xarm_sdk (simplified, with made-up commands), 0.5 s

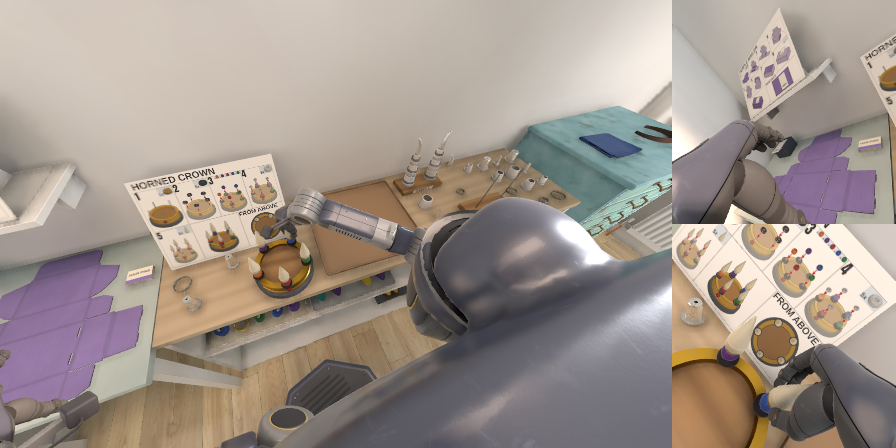R 522 -180 110, 0 1 -100, 100 6 0, 20, tips 14 28 124, 23 64 125, 6 63 125, -10 42 56, -22 41 51. L 400 329 264, 54 17 -83, -79 -24 -56, 96, tips 15 12 123, 21 -106 124, 4 -106 125, -13 -107 122, -28 -104 102. Base. Head -37 52. Camera 92 -47 695, 50 -37 -78, -60 -80 0
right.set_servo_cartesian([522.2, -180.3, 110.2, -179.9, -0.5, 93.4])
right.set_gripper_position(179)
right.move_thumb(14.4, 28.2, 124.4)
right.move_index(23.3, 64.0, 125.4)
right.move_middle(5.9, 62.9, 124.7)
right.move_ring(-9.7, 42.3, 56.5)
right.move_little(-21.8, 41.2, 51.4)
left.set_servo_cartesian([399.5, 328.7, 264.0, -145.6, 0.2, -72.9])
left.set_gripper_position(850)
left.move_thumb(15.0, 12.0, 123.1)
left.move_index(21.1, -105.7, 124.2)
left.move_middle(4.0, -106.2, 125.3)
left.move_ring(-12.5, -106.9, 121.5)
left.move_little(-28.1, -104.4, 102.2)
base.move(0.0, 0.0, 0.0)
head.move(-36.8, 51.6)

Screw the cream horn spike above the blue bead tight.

right.set_servo_cartesian([522.6, -180.0, 110.4, -180.0, -0.2, 44.3])
right.set_gripper_position(49)
right.move_thumb(16.9, 39.9, 120.5)
right.move_index(23.2, 58.5, 123.4)
right.move_middle(5.9, 58.7, 122.7)
right.move_ring(-10.7, 43.3, 55.5)
right.move_little(-21.2, 40.3, 52.2)
left.set_servo_cartesian([400.2, 329.1, 263.6, -145.6, 0.2, -72.9])
